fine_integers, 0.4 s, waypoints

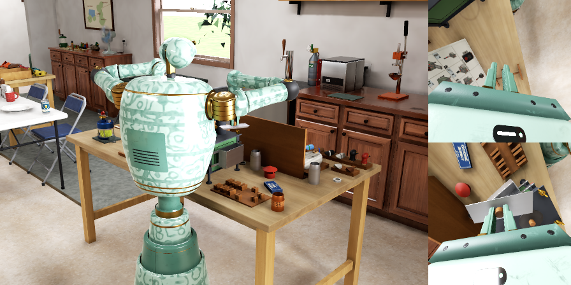R 375 -154 301, 0 0 -100, -73 68 0, 17. L 398 280 330, 0 0 -100, -57 82 0, 14. Base. Camera -1540 -937 872, 86 40 -31, 42 -91 0
37467,-15417,30065,12519,-28771,-4,1679,39808,28024,32968,-9358,29981,-73,1377,0,0,0

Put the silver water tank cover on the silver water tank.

37377,-15430,30144,12511,-28798,16,39,39730,27998,33006,-9356,29972,-76,1377,1398,709,-163
